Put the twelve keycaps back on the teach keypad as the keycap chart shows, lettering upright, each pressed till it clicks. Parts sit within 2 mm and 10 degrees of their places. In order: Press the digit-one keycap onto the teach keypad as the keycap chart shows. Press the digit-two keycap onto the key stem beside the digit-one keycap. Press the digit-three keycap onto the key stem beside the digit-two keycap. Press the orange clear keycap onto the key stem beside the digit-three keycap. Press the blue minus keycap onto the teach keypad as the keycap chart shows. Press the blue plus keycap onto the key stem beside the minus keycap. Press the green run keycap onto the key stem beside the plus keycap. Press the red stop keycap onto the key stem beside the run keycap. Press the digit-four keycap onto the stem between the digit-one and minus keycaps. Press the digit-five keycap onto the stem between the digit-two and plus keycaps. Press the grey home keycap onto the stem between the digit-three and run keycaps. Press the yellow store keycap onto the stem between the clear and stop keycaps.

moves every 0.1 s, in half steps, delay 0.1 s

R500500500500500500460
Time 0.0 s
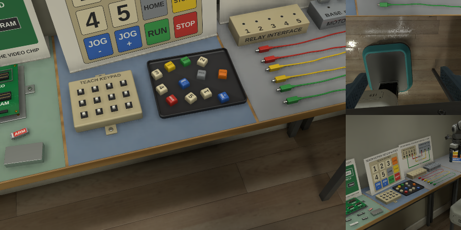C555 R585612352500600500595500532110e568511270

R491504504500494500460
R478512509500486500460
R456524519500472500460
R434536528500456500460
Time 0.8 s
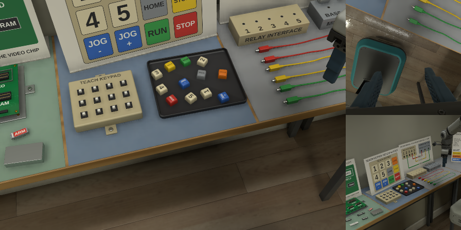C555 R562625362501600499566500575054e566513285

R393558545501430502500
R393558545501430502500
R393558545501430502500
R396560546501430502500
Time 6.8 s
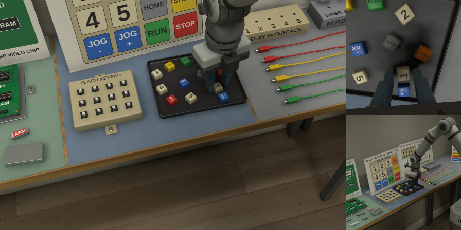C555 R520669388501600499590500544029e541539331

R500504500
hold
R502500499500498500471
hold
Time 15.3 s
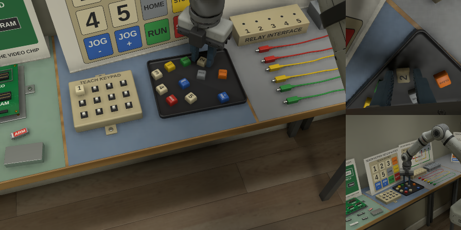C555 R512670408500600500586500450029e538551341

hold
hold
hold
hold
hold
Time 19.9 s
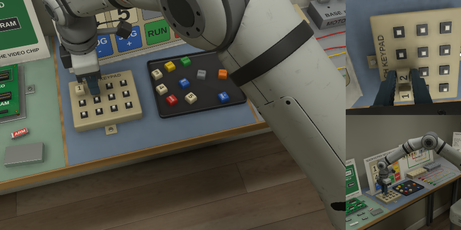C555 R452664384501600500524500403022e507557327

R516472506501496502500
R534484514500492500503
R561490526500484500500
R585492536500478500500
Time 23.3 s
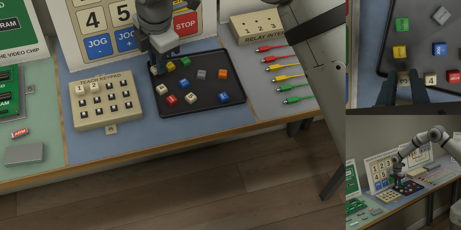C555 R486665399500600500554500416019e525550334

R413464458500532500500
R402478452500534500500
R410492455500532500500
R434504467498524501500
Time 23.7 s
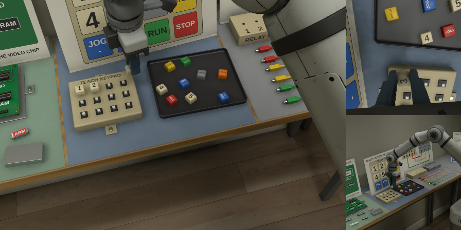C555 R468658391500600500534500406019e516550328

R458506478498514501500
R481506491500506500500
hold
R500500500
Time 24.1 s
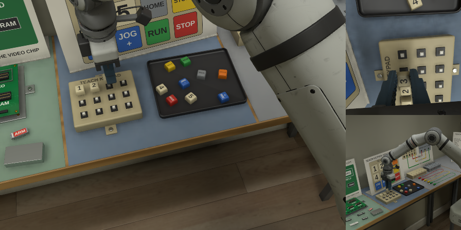C555 R461659387501600500525500403019e513551327

hold
hold
hold
R500510500
R502520499
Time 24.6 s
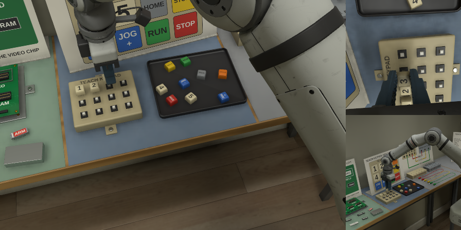C555 R461660387501600500525500403019e513552327

R502526499
R500520500501500502500
R500516500
R500514500
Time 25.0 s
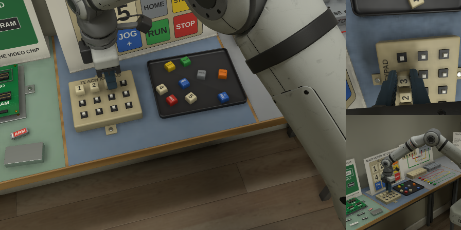C555 R461664387500600500525500403019e512553328

hold
hold
R500504500
R500502500500500500515
R500502500500500500504
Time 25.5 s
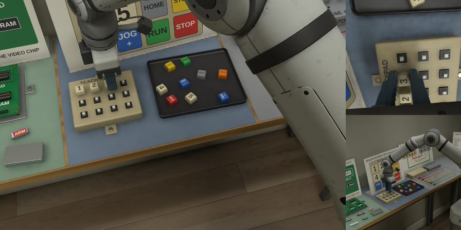C555 R461664387500600500525500403019e512553328

hold
R500500500
hold
hold
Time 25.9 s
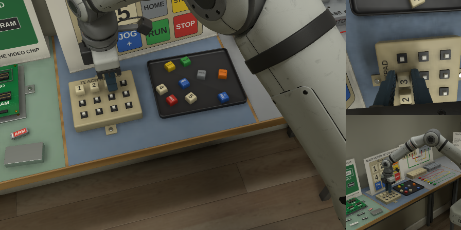C555 R461664387500600500525500403023e512553328

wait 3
R500486500
R503472501
R516472502500504500500
R535482507500508500506
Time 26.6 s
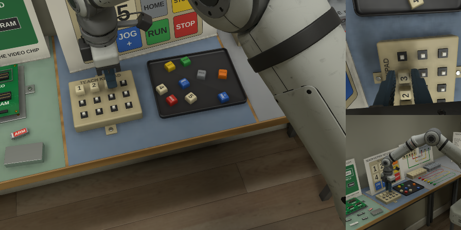C555 R461661387500600501525501403023e513552327

R566490512500512500500
R589490517500516500500
R612492518500520500500
R622496522500522500500
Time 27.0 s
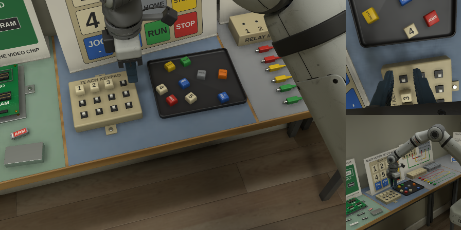C555 R475659390500600501516501401029e520547327

R627498523497522499500
R627500523499522498500
R627502523499522498500
R624508522500522500500
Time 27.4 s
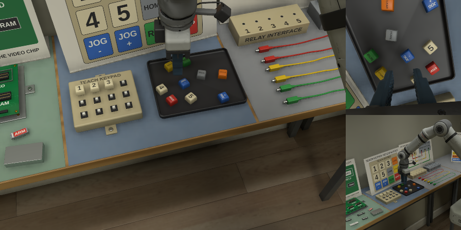C555 R504659394500600500498500400029e535540330

R608514520500520500500
R585522516499516498500
R555524512501510497500
R533520506502506499500
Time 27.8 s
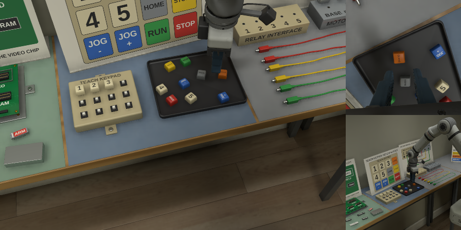C555 R521662398500600500487500401029e543539332

R513510501
R504502500500502500500
hold
hold
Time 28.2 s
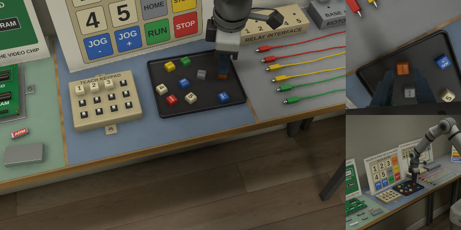C555 R524664398500600500485500401029e544540334

R500510500
R501522502
R501528502
R501524502
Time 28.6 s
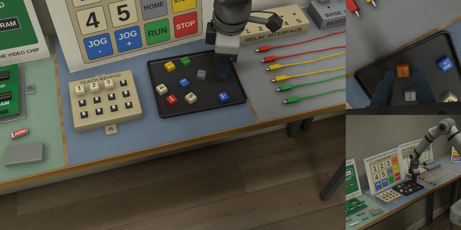C555 R524667398500600500485500401029e544542336

R500518500
R500512500
hold
hold
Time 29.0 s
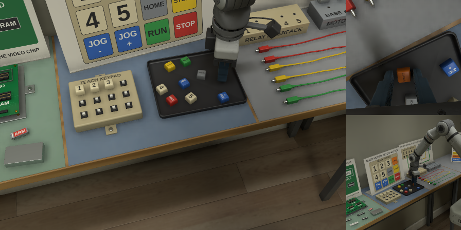C555 R524670398500600500485500401029e544543337

R500500500500500500471
hold
hold
hold
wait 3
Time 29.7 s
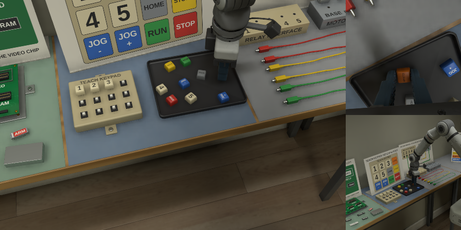C555 R524670398500600500485500401019e544543337

hold
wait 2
R499482498
R499466498500498500500
R495464498500486500500
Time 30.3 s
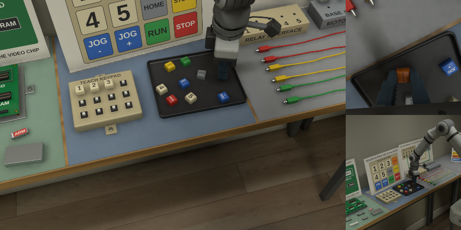C555 R524668398500600500485500401019e544543336

R488474498499468498500
R474478496499442498500
R463472494500420500500
R450472490500404500500
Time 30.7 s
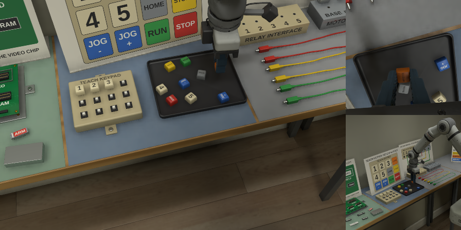C555 R520663398501600500514500401019e543540333

R443478489498394501500
R437486490498388501500
R437490490500388500500
R436494488500388500500
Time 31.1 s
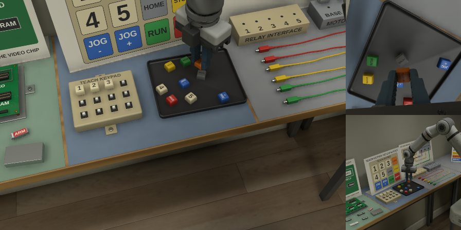C555 R507658396500600500583500444019e537539330

R436496486500388500500
R434496488498388501500
R435498490500388500500
R434498488501386502500
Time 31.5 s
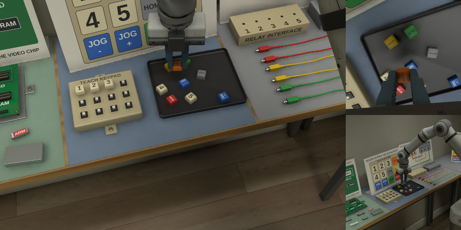C555 R494658393501600500598499518019e530541329

R436500488500386500500
R436498488500388500500
R434500488500388500500
R434502488500388500500
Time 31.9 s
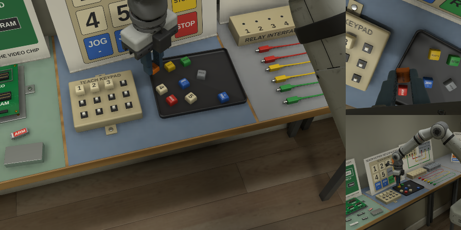C555 R481658391500600500556500583019e524544328

R437504490500390500500
R444504491500402500500
R455506491498420501500
R469506493501444502500
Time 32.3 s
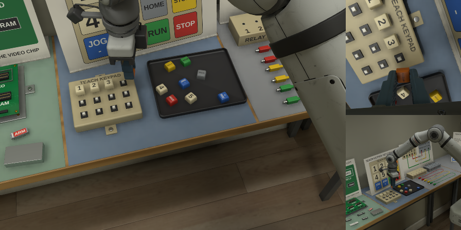C555 R470658389501600500498500600019e519547328

R481506497501464502500
R492502497500482500500
R497500499
hold
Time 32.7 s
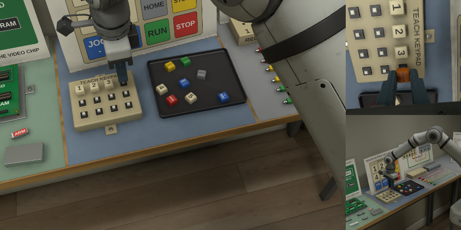C555 R467659388500600500475500597019e516549328

hold
R501510502
R503520501
R503524501
R500520500
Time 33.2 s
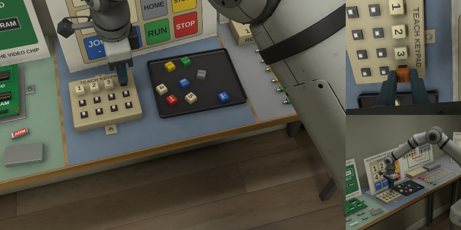C555 R467661389500600500475500597019e516550328

R499516498
R499514498
hold
R501508502
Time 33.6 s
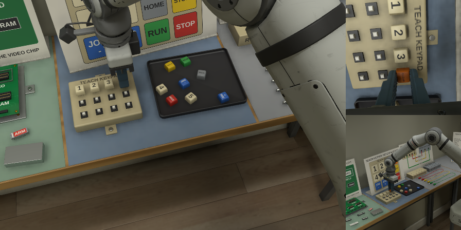C555 R467664388500600500475500597019e515552329

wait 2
R501504502
R501502502500500500515
R501500502500500500504
hold
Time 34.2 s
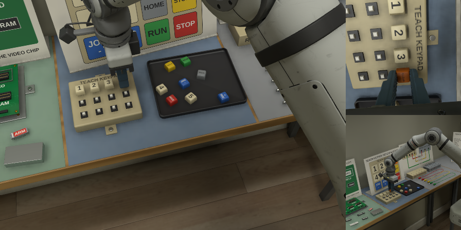C555 R467664388501600499475501597022e515552329

R500500500
hold
hold
hold
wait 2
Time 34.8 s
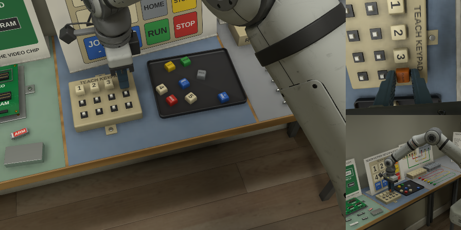C555 R467664389500600499475501597023e515552329

R500486500
R503472501501502502500
R516472502501516502500
R533482501500534500506
R558490504499560498500
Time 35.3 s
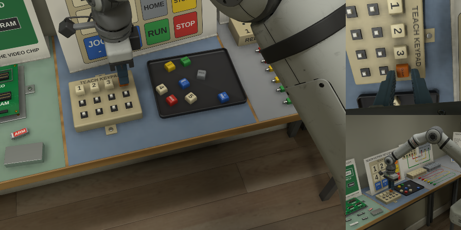C555 R468660389500600500479500598023e517549328

R581492507500582500500
R603498509500602500500
R610504508500610500500
R598514507500602500500
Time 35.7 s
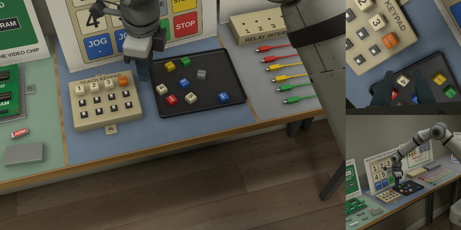C555 R483659390500600500531500595029e525544328

R578520506500584500500
R552522504499558498500
R529518503499536498500
R513510501500518500500
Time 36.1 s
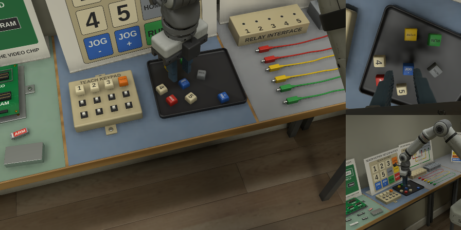C555 R500663391500600500581500559029e533541330

R504504500
hold
hold
R500510500
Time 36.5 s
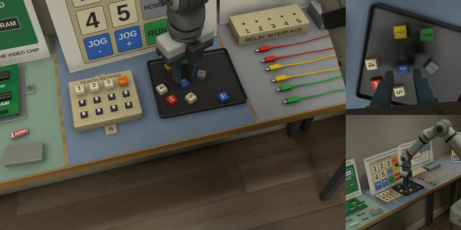C555 R501664391500600500584500554029e533541330

R500520500499498498500
R500526500
R498524501
R500518500
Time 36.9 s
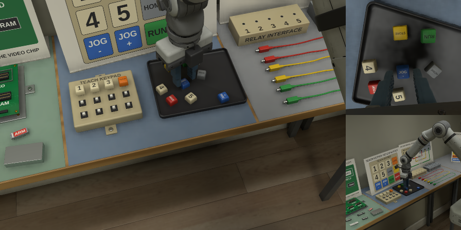C555 R501668391501600500584500555029e532543332

R500512500
R500506500
hold
hold
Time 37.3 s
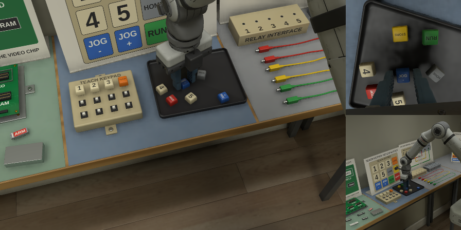C555 R501670392501600500584500555029e531545333

R500498500500500500471
hold
hold
hold
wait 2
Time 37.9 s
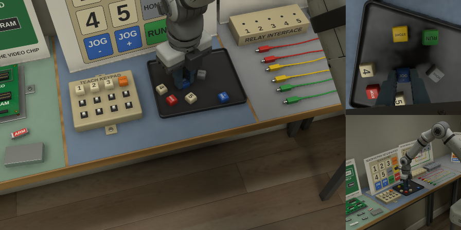C555 R501670392501600500584500555019e531545333

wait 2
R500482500
R499466498
R491460493501502502500
R478468488500504500500
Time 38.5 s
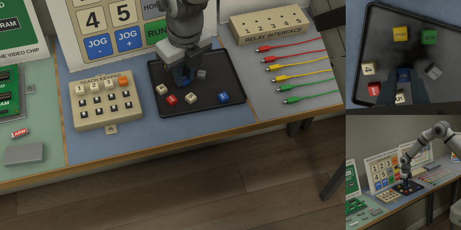C555 R501666391500600500584500555019e532542331

R452466479500510500500
R430464468500514500500
R411470457500516500500
R399482451500518500500
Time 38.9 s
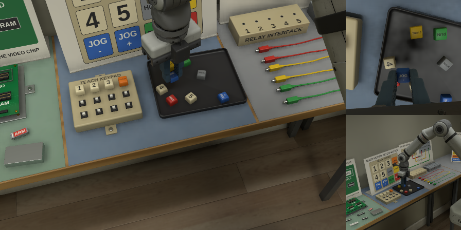C555 R490659386500600500587500549019e527540325

R390492451500518500500
R390496449498518501500
R390500451499518503500
R395502451501518502500
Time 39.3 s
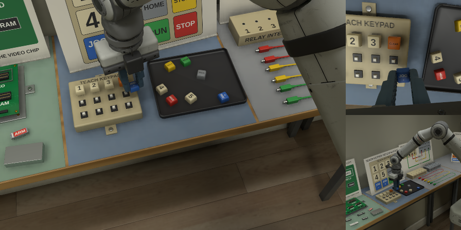C555 R471657378501600500592499539019e519542321

R405504455501516502500
R422506463500514500500
R447508477498510501500
R468508485498506501500
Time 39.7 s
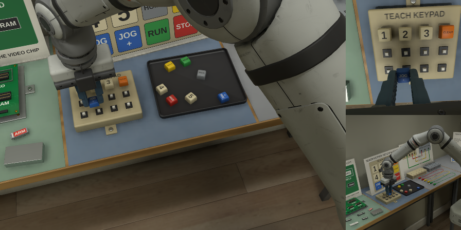C555 R450658368501600500596499527019e508547317

R486504493
hold
hold
hold
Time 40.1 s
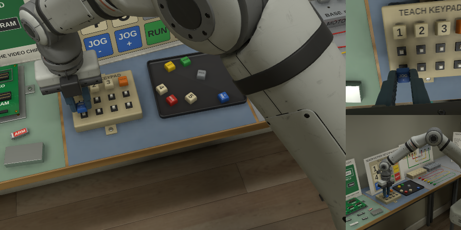C555 R448659367500600499597500525019e507548317

R500510500
R501520497
R501524497
R500520500
R500516500503502501500
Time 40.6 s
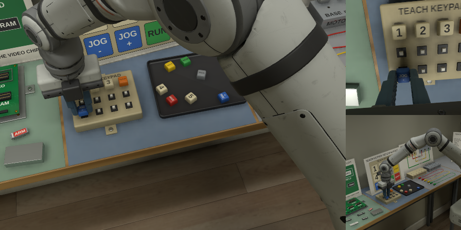C555 R448662367500600499597500525019e506550317

R500514500
hold
hold
R500504500500500500500
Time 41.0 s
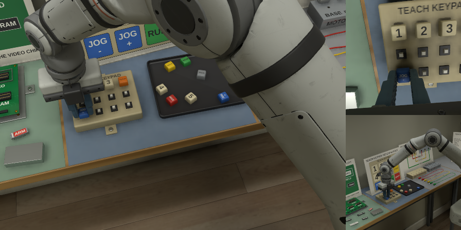C555 R448664367500600500597500525019e505550318

R500500500500500500514
R500500500500500500504
hold
hold
